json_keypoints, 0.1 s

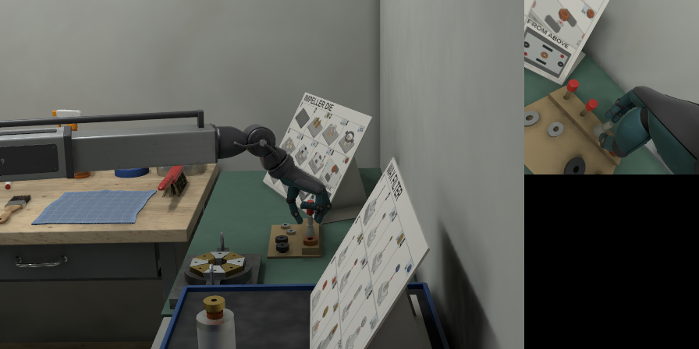R 878 -295 971, 1 0 -100, 89 -45 1, 28, tips 15 26 122, 23 68 123, 6 69 123, -9 31 78, -18 32 70. Base. Camera -108 -1662 1573, 51 81 -28, 84 -54 -4
{"arm": {"points": [877.2, -295.4, 1090.8, 856.8, -284.8, 970.6, 899.3, -306.1, 970.9], "thumb": [15.3, 26.1, 122.4], "index": [23.4, 68.5, 123.1], "middle": [6.4, 68.9, 122.7], "ring": [-8.9, 31.4, 78.0], "little": [-18.4, 32.2, 69.9]}, "base": [0.0, 0.0, 0.000]}

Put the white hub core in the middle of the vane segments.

{"arm": {"points": [877.3, -295.5, 1091.2, 861.9, -287.3, 971.1, 894.5, -303.7, 971.4], "thumb": [15.3, 32.3, 121.9], "index": [23.4, 62.3, 122.6], "middle": [6.4, 63.9, 122.7], "ring": [-8.9, 31.3, 77.4], "little": [-18.3, 32.4, 70.8]}, "base": [-0.2, 0.0, 0.000]}
